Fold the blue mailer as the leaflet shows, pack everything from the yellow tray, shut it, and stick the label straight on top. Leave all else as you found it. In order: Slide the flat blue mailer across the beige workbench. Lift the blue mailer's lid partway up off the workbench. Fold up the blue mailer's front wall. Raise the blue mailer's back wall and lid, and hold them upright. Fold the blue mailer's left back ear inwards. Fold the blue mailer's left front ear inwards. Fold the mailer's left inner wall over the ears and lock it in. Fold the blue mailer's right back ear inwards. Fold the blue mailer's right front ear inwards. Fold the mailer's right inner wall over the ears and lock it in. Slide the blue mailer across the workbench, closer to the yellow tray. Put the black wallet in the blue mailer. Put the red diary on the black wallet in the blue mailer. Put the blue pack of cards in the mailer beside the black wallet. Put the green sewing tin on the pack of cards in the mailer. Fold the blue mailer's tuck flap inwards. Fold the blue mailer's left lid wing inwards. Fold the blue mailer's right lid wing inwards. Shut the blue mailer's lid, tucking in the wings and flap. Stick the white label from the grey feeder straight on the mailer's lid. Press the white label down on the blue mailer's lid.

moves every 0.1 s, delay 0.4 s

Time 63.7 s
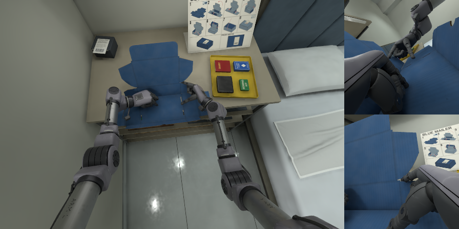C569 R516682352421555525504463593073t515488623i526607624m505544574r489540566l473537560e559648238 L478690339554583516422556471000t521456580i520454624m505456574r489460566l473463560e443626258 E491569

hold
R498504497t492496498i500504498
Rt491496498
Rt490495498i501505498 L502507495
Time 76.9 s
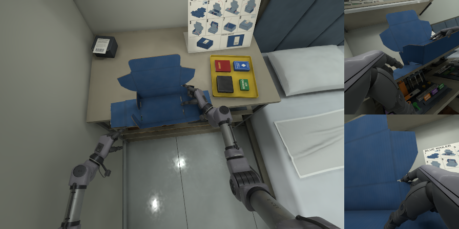C569 R516683349418545534504445583066t517494624i526607624m505544574r489540566l473537560e567648238 L434693291542575551485561422071t515512623i526396625m505456574r489460566l473463560e418642173 E491569

L499522514510494494500
L498514520506496496500
Ri501506497 L497506524
L498502519
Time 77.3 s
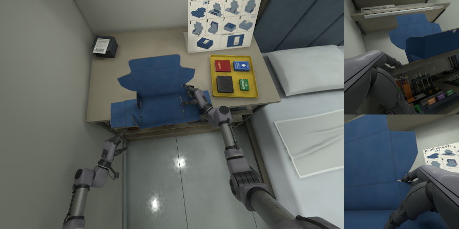C569 R516683349418545535504445583066t517494624i526607624m505544574r489540566l473537560e567648238 L435705291544559568504574433071t515512623i526396625m505456574r489460566l473463560e421645181 E491569

hold
L500501500
hold
hold
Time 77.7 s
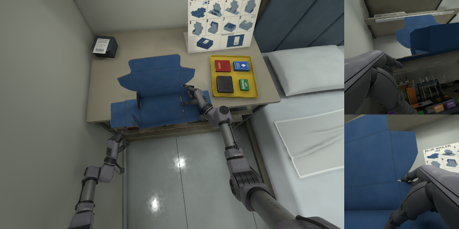C569 R516683349418545535504444583066t517494624i526607624m505544574r489540566l473537560e566648238 L434711299543549576513580441071t515512623i526396625m505456574r489460566l473463560e424648197 E491569

L499485500500501500500
L500468501500502499500
L503457501498503496500
Ri501507496 L509456503495504492500
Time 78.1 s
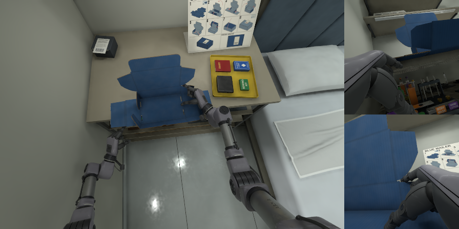C569 R516683349418545535504444583066t517494624i526606624m505544574r489540566l473537560e567648238 L434710302543549576513580441071t515512623i526396625m505456574r489460566l473463560e424648199 E491569

L514460505493504488500i500498499
L519465506492503486500
L523472507492500484500i501496499
L525476507492497483500i501493498
